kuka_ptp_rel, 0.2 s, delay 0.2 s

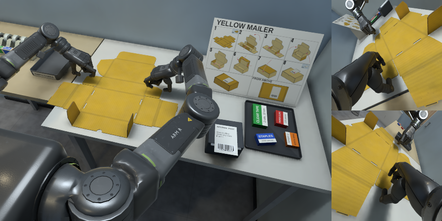R joints 78 26 -74 42 115 -76 -83, 608 -171 28, 0 8 -100, 0 100 8, 27, tips 16 18 106, 17 76 107, 6 44 74, -10 40 66, -21 39 60. L joints 68 21 -44 43 89 -86 -80, 606 165 27, 0 -8 -100, 0 100 -8, 27, tips 17 -18 106, 17 -76 108, 6 -43 74, -10 -40 66, -21 -39 60. Torso joints 254. Base. Camera -53 -335 712, 63 12 -77, 22 -97 3

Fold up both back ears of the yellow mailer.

R: PTP_REL {A1 -1.00, A2 -0.96, A3 0.28, A4 -1.19, A5 -0.38, A6 0.68, A7 -0.92}
R: GRIP(27.5)
L: PTP_REL {A1 -0.64, A2 -0.83, A3 -0.01, A4 -1.17, A5 -0.37, A6 0.97, A7 -1.01}
L: GRIP(26.7)
